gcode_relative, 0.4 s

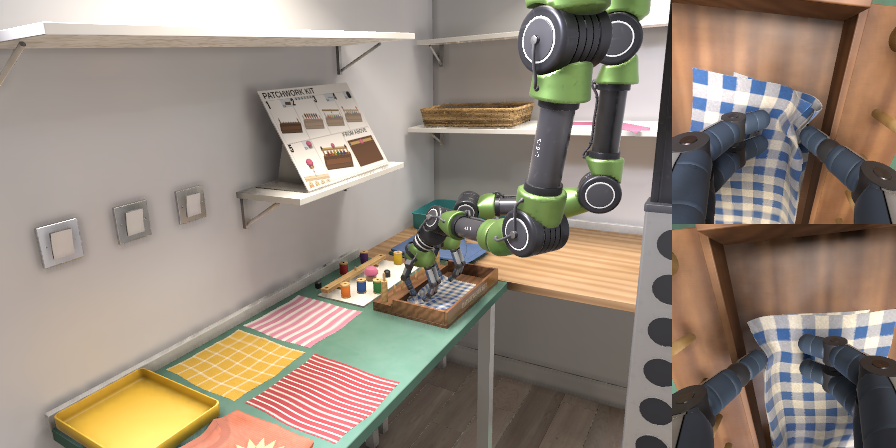R 488 -142 40, 0 0 -100, -100 1 0, 26, tips 0 -23 146, 12 20 146, -12 20 146. L 489 23 40, 0 0 -100, 100 0 0, 25, tips 0 22 146, 12 -20 147, -12 -20 147. Base. Camera -198 1289 670, 59 -76 -28, -80 -60 -6

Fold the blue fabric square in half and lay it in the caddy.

T1 G91 G1 X-4.6 Y-0.7 Z33.5 A0.0 B0.0 C0.5 S24.4
T1 M100 (thumb) 0.0 1.9 -1.1
T2 G91 G1 X-5.8 Y1.0 Z33.6 A0.0 B0.0 C0.0 S24.0
